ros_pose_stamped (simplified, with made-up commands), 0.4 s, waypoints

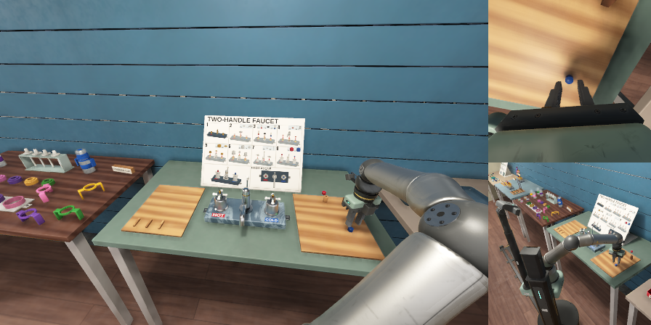R 155 -542 54, 0 0 -100, -43 -90 0, 30. Base. Camera 4 94 595, 68 -54 -49, -62 -79 0
pose: {position: {x: 0.1553, y: -0.5418, z: 0.0538}, orientation: {x: -0.976, y: 0.219, z: -0.001, w: 0.001}}
gripper: {position: 0.0303}
base: {forward: 0.0000, left: 0.0000, turn_left: 0.000}

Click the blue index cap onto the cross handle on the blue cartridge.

pose: {position: {x: 0.1562, y: -0.5413, z: 0.0239}, orientation: {x: -0.976, y: 0.219, z: -0.001, w: 0.000}}
base: {forward: 0.0001, left: 0.0001, turn_left: 0.000}
